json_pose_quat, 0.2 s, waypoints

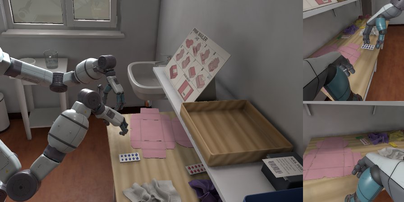R 772 -179 912, 7 45 -89, 84 -51 -19, 66, tips 21 15 153, 30 101 154, 6 101 154. L 769 38 910, -27 -12 -96, -72 68 11, 70, tips 21 -13 153, 30 -103 155, 6 -103 154. Base. Camera 651 -1282 1746, 23 83 -51, 97 -22 8
{"right": {"position": [0.772, -0.179, 0.912], "rotation": [0.188, -0.858, -0.456, -0.143], "gripper": 0.066, "thumb": [0.021, 0.015, 0.153], "index": [0.030, 0.101, 0.154], "middle": [0.006, 0.101, 0.154]}, "left": {"position": [0.769, 0.038, 0.910], "rotation": [0.149, 0.398, -0.905, 0.003], "gripper": 0.070, "thumb": [0.021, -0.013, 0.153], "index": [0.030, -0.103, 0.155], "middle": [0.006, -0.103, 0.154]}, "base": [0.000, 0.000, 0.000]}

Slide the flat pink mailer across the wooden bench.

{"right": {"position": [0.823, -0.180, 0.898], "rotation": [0.190, -0.857, -0.456, -0.147], "thumb": [0.022, 0.015, 0.153]}, "left": {"position": [0.819, 0.037, 0.896], "rotation": [0.150, 0.399, -0.905, 0.002], "middle": [0.006, -0.104, 0.154]}}
